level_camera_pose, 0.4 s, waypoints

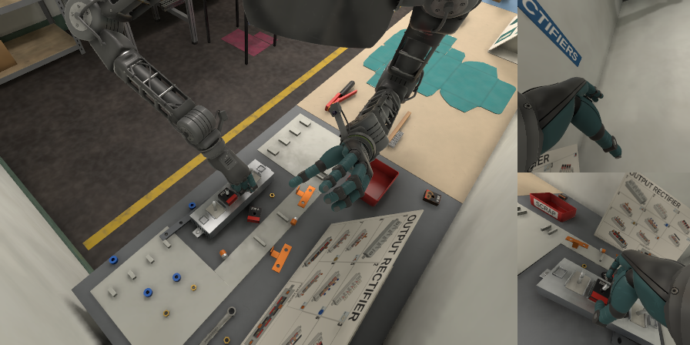R -34 745 494, 8 99 8, 75 -1 -67, 34, tips 16 13 110, 15 80 111, 6 43 74, -10 40 66. L 92 411 270, -82 15 -55, -27 75 61, 96, tips 15 12 123, 21 -106 124, 4 -106 125, -13 -107 122. Base. Camera 805, 2 81 58, 100 -3 0
R491686374508599508575499433034t500500500i500500500m500500500r500500500 L523603318418515445473575561096t500500500i500500500m500500500r500500500 B500500500

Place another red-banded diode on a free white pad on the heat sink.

R507679385512599508559500419034
